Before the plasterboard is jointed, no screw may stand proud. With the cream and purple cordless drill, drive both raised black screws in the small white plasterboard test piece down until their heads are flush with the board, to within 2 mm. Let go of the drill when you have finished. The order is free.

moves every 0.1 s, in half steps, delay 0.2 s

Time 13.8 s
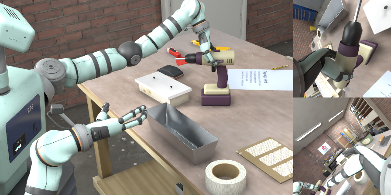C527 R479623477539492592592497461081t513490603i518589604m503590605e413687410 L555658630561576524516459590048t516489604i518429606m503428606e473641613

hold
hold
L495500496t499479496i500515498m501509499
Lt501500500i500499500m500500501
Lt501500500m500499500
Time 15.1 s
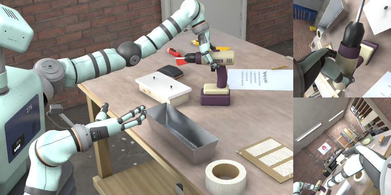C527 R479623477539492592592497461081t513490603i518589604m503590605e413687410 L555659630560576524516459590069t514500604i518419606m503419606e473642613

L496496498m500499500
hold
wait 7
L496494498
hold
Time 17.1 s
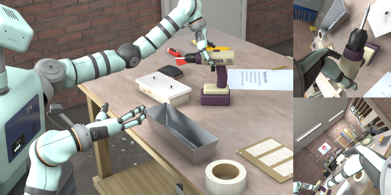C527 R479623477539492592592497461081t513490603i518589604m503590605e413687410 L551654629560576524516459590080t513511603i518414605m503410605e473644614

L443430479500500500500e462476550
L450442482e464470543
L462456485e474474529
L479474491
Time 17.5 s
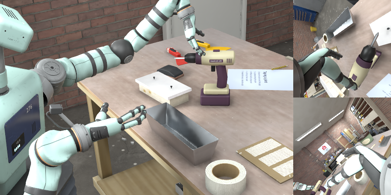C527 R479623477539492592592497461081t513490603i518589604m503590605e413687410 L540640625561575525515458589080t513511603i518413605m503410605e466643623

L491488494
L496494498
hold
hold
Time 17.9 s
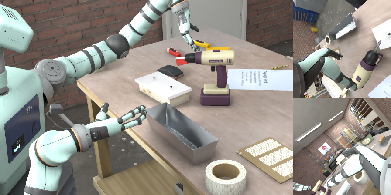C527 R479623477539492592592497461081t513490603i518589604m503590605e413687410 L536636623560576524516459590080t513511603i518413605m503410605e462639627

hold
hold
L500498500
L503498500
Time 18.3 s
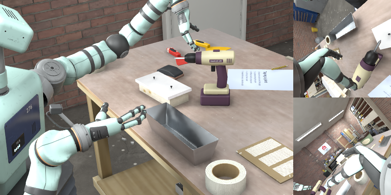C527 R479623477539492592592497461081t513490603i518589604m503590605e413687410 L536636623560576524516459590080t513511603i518413605m503410605e462639627

hold
hold
hold
hold
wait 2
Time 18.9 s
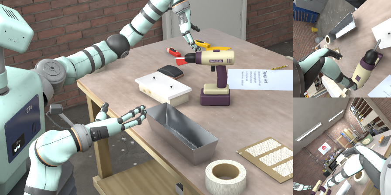C527 R479623477539492592592497461081t513490603i518589604m503590605e413687410 L537636623560576524516459590080t513511603i518412605m503410605e463639627

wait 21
R501506512492498499500t500503501i500497501m500497500
R504516527482494498500t500509501i500491501m500491500
R509526540473492497500t500512501i500489501m500488500
R513532550468490496500t500512500i500488500m500488500
R514532554466488497500t500511500i500490500m500488500
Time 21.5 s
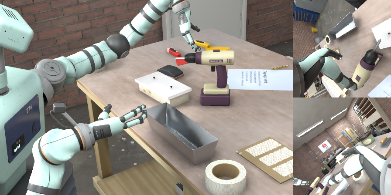C527 R480627481536501593593492464076t513495605i518583606m503584605e415686410 L537636623560576524516459590080t513511603i518412605m503410605e463639627

R514532554465488496500t500503500i500499500m500498500
R513532552465488496500t501517499i500489499m500493499
R513532552465488496500t500504500i500497500m500496500
R514532554465488496500i500496500
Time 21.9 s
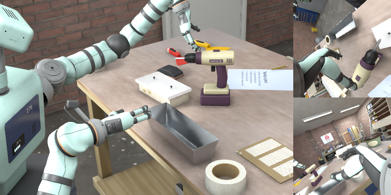C527 R484635493529524593595481476055t513506605i518574606m503574605e421681411 L537636623560576524516459590080t513511603i518412605m503410605e463639627

R514532557465488496500
R512530555465490493500
R514530554465490493500
R514530554465488496500
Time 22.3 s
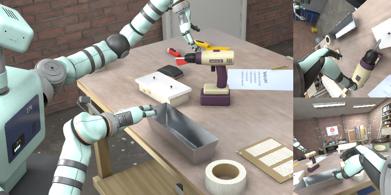C527 R487644506522548585596472491046t513510605i518569606m503569605e429675415 L537636623560576524516459590080t513511603i518412605m503410605e463639627

R514532557465488496500
R515530556465490493500
R515530556465490493500
R514530557465490493500
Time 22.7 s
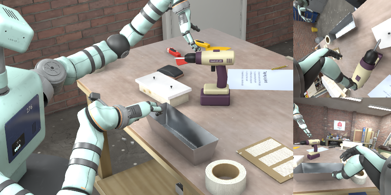C527 R491653519518568571594467508046t513510605i518569606m503569605e438668423 L537636623560576524516459590080t513511603i518412605m503410605e463639627

R514530557465490493500
R515530556465490493500
R515528556465490493500
R514528557467490492500
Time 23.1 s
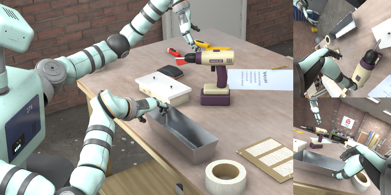C527 R495661531517584551591467524046t513510605i518569606m503569605e446661434 L537636623560576524516459590080t513511603i518412605m503410605e463639627

R514530557467490492500
R514530557465492493500
R514528554467492492500
R510520542475494493500
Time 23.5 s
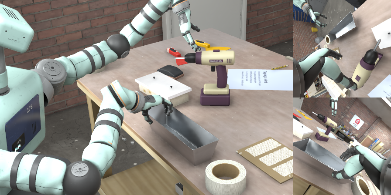C527 R499669543519594529587470540046t513510605i518569606m503569605e452654449 L537636623560576524516459590080t513511603i518412605m503410605e463639627

R504512527484496494500
R500504510
hold
R496496498500500500500
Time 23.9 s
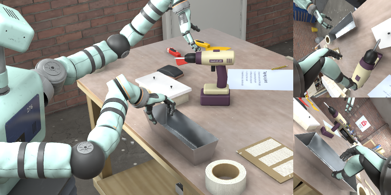C527 R501674552523597513583474549046t513510605i518569606m503569605e454650462 L537636624560576524516459590080t513511603i518412605m503410605e463639627

hold
hold
hold
hold
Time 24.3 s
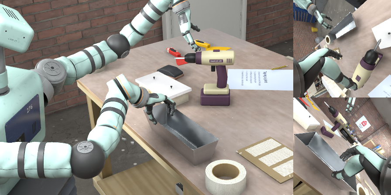C527 R501674551523597512583474549046t513510605i518569606m503569605e454649463 L537636623560576524516459590080t513511603i518412605m503410605e463639627

hold
R501518504t500502500i500497500m500497500
R505540511t500504500i500495500m500495500
R507550510m500495500
R507554507t500501500i500499500m500499500
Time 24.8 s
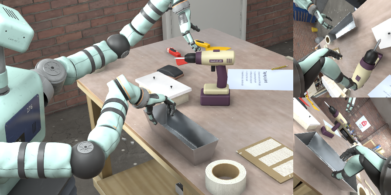C527 R502676552522597513583474549046t513510605i518568606m504569605e453651463 L537636623560576524516459590080t513511603i518412605m503410605e463639627

R508544504t500509499i500493499m500497499
R506530501t500501500i500499500m500499500
R501512502t500506499i500495499m500497499
Rt500498500i500503500m500500501
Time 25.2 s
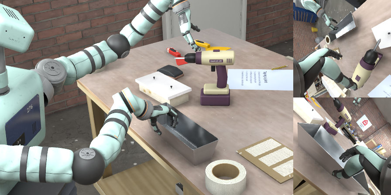C527 R504687554522597512584474549037t513514605i518564605m504564605e452657466 L537636623560576524516459590080t513511603i518412605m503410605e463639627

Ri500502500m500501500
hold
hold
hold
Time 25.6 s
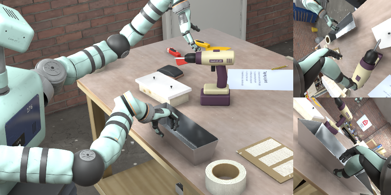C527 R505689555523597513583474549033t513517604i518562605m504563605e452658466 L537636623560576524516459590080t513511603i518412605m503410605e463639627

R495496496
R495494496
R495494496
hold
hold
